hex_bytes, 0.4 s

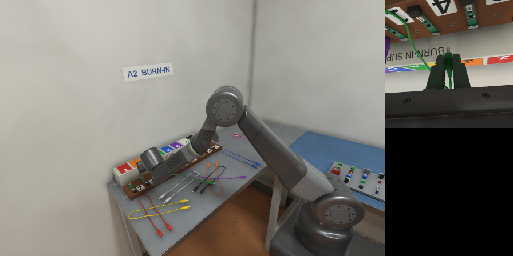R -256 509 731, -32 66 68, -89 3 -45, 11. Base. Camera 1406, -3 39 92, 100 7 0

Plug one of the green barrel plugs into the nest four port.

8D28588F07F57ED849FFF800800800
